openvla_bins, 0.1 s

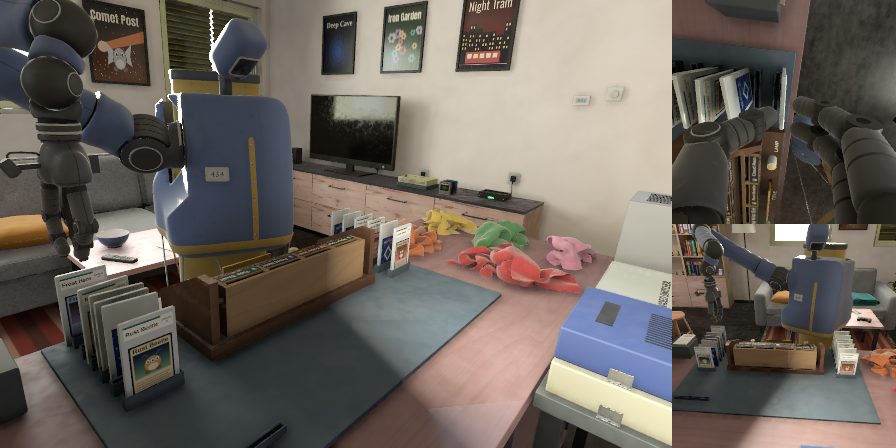R -446 37 686, -5 96 29, -77 -21 60, 15, tips 0 -19 176, 15 18 178, -15 18 178. Base. Camera 436, 4 -96 -28

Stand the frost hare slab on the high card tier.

128 135 129 128 128 128 26 128 128 128 128 128 128 128 128 128 128 128 128
